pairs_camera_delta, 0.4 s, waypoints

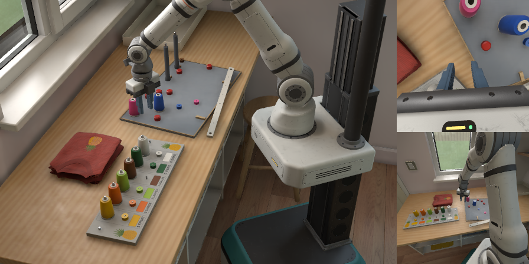R -182 -84 1925, 2 80 60, 73 -42 54, 31. Base. Camera 1176, -2 -80 -60

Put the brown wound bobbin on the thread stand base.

position x=+63 y=-102 z=+103 rotation rx=+0.4 ry=+5.6 rz=+4.0
